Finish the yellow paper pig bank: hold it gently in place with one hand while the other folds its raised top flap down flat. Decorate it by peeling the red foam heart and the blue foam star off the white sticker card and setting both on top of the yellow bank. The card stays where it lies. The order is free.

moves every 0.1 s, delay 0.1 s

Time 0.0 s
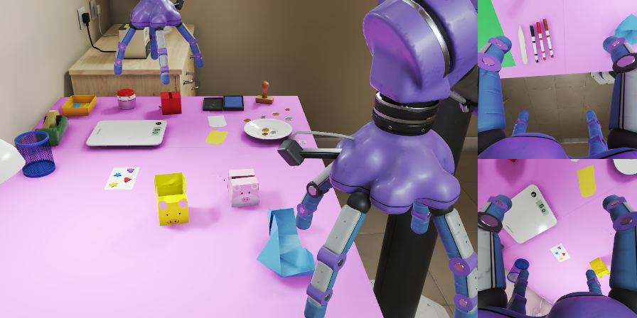C528 R446585545500600500528500404195t500390679i609500679m500609679r391500679 L541585352500600500433500574195t500610679i610500679m500390679r390500679

hold
Ri503500499r497500499
Ri513500494r487500494
Ri523500489r477500489
Ri526500486r474500486
Ri522500486r478500486
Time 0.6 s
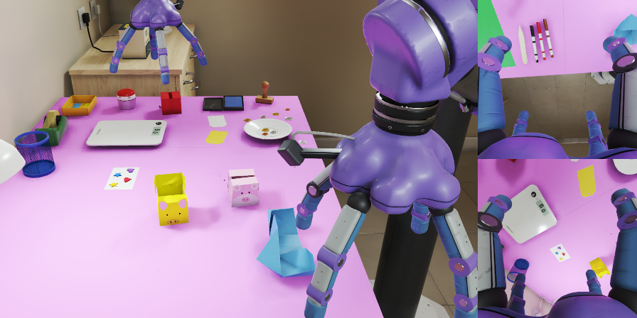C528 R446585545500600500528500404195t500390679i626500672m500609679r374500672 L541585352500600500433500574195t500610679i610500679m500390679r390500679

Ri516500488r484500488
hold
hold
hold
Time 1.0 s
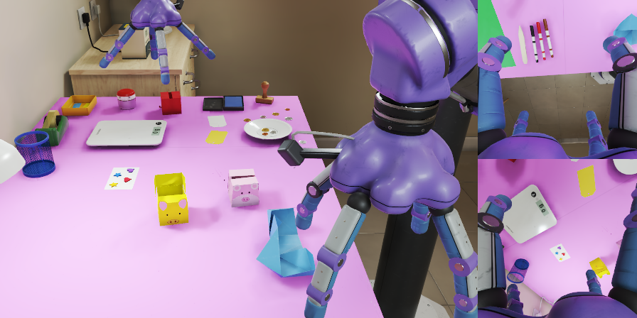C528 R446585545500600500528500404195t500390679i646500658m500609679r354500658 L541585352500600500433500574195t500610679i610500679m500390679r390500679

hold
R500501499499500500500
R499502498497500500500
R499504496495500500500
R498506495493501500500
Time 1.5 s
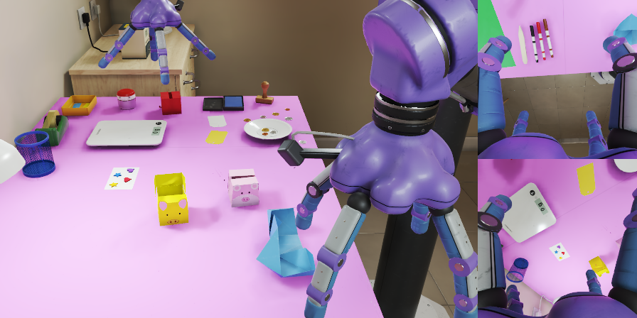C528 R446586544500600496528496404195t500390679i646500658m500609679r354500658 L541585352500600500433500574195t500610679i610500679m500390679r390500679

R498507493491501500500
R497507491489501500500
R497508489487501501500
R496509488486502501500
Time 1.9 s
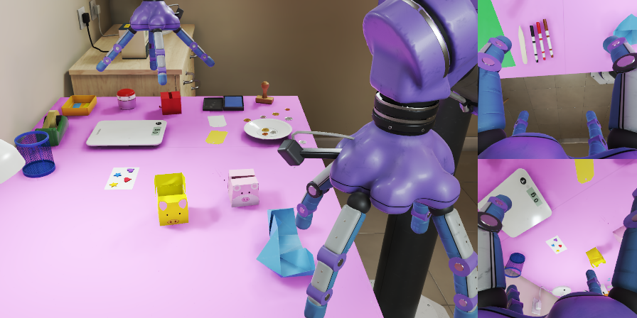C528 R445589540500598481527482405195t500390679i646500658m500609679r354500658 L541585352500600500433500574195t500610679i610500679m500390679r390500679

R496509487485502501500
R495508485484502502500
R495508484484503502500
R494507483484503502500
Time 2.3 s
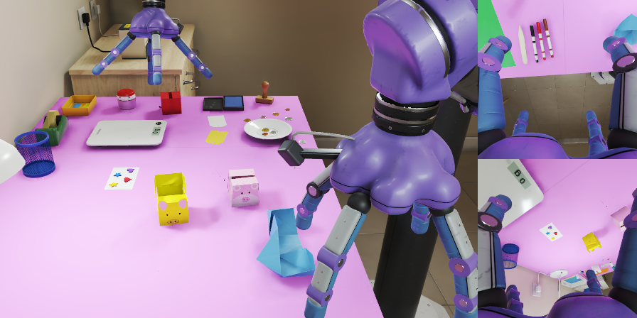C528 R443592533497592460525462411195t500390679i646500658m500609679r354500657 L541585352500600500433500574195t500610679i610500679m500390679r390500679

R494506483484503502500
R494506483484504502500
R495505484485504503500
R495504484487504503500
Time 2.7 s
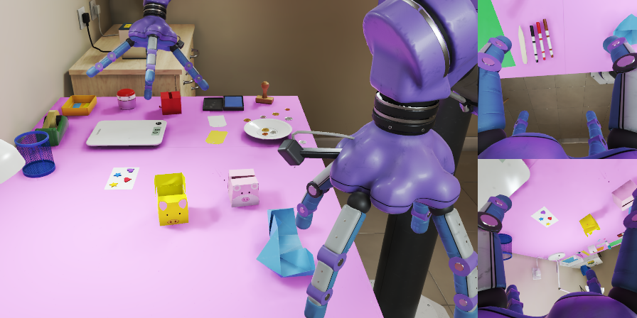C528 R441594525492581441522444420195t500390679i646500658m500609679r354500657 L541585352500600500433500574195t500610679i610500679m500390679r390500679

R495503486488504502500
R495502487489504502500
R496502489491503502500
R496502491493502502500
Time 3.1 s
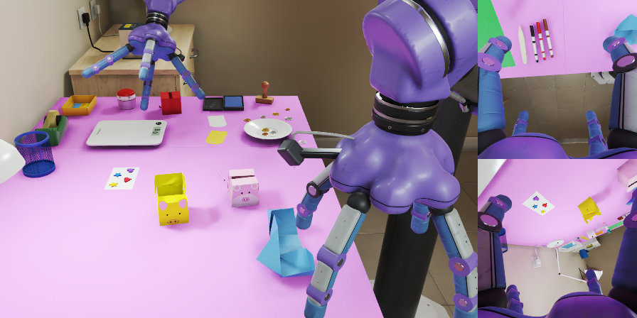C528 R439595519487570430520433429195t500390679i646500658m500609679r354500657 L541585352500600500433500574195t500610679i610500679m500390679r390500679

R497502494494502501500
R498501496
R500500498
hold
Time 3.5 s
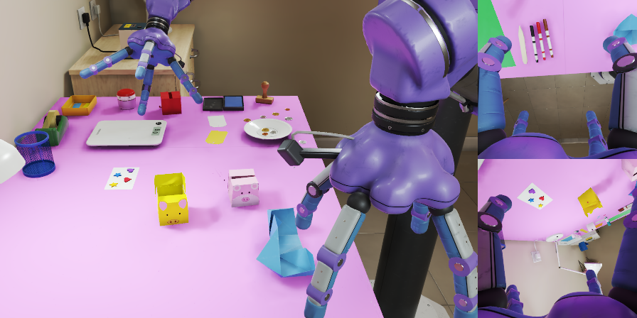C528 R438595517485566427519429432195t500390679i646500658m500609679r354500657 L541585352500600500433500574195t500610679i610500679m500390679r390500679

hold
hold
R501499499498500501500t500506500m500494500 L495504498497503497500
R502499499497499502500t500512500m500488500 L491508495493506493500
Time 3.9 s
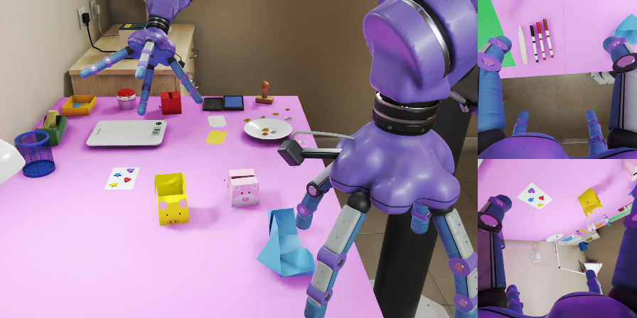C528 R438595517485566426519429433195t500392679i646500658m500608679r354500657 L541586352501600499434502575195t500610679i610500679m500390679r390500679

R502499497496499502500t500512500m500489500 L487510494490508491500
R502498495495500503500t500509500m500489500 L487510492489509490500
R502497492495501503500t500506500m500489500 L487509492488510490500
R502496491495501504500t500505500m500489500 L486508492487510490500
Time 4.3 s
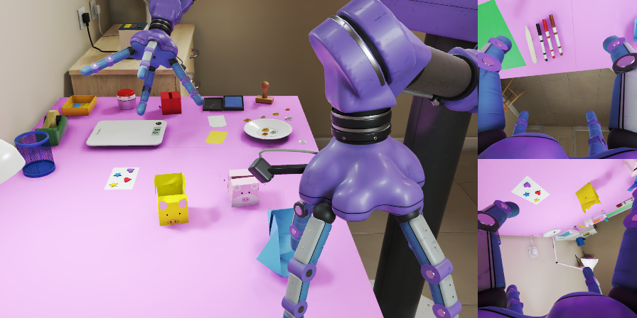C528 R439594515482560422522426437168t500405679i646500658m500593679r354500657 L536590348514598483445522581195t500610679i610500679m500390679r390500679

R502495490494502504500t500505500m500489500 L486506492486510490500
R501496490494503504500t500507500m500489500 L487505491486510491500
R500496490494503504500t500508500m500489500 L488503491486510491500
R500496491495504505500t500508500m500489500 L488502492487511491500
